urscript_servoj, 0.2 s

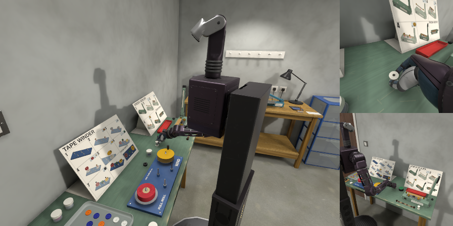R joints 0 24 -24 93 -3 -38 84, 482 -147 25, 34 49 -80, 82 -57 0, 5, tips 13 26 104, 13 51 105, 5 37 60, -8 34 53, -18 33 48. Torso joints 792. Base. Camera -209 622 686, 56 -74 -38, -80 -60 1
servoj([0.0024, 0.4178, -0.4156, 1.6284, -0.0447, -0.6627, 1.4635])
rq_move(239)
set_thumb([0.013, 0.026, 0.104])
set_index([0.013, 0.051, 0.105])
set_middle([0.005, 0.037, 0.060])
set_ring([-0.008, 0.034, 0.053])
set_little([-0.018, 0.033, 0.048])
set_torso([0.792])
set_base([0.000, 0.000, 0.0000])

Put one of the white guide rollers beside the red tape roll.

servoj([-0.0026, 0.4583, -0.4227, 1.7262, -0.0008, -0.7265, 1.4443])
rq_move(255)
set_thumb([0.014, 0.039, 0.100])
set_index([0.015, 0.039, 0.100])
set_middle([0.005, 0.037, 0.057])
set_ring([-0.008, 0.034, 0.051])
set_little([-0.017, 0.033, 0.046])
